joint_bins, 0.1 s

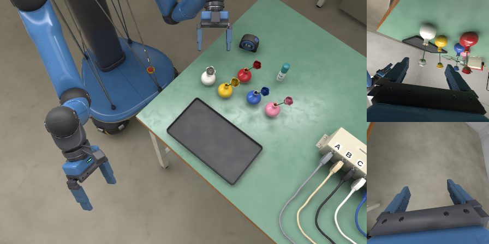R joints 15 53 98 0 -106 133, 713 -388 228, 68 -18 -71, 32 -79 52, 94. L joints 22 12 140 52 -101 -24, 508 203 131, 70 -56 -46, 62 79 -1, 92. Torso joints 453. Camera 966 -283 1099, -29 21 -93, 62 79 -1

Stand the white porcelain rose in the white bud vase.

128 128 128 128 128 128 255 133 134 128 133 124 131 255 128
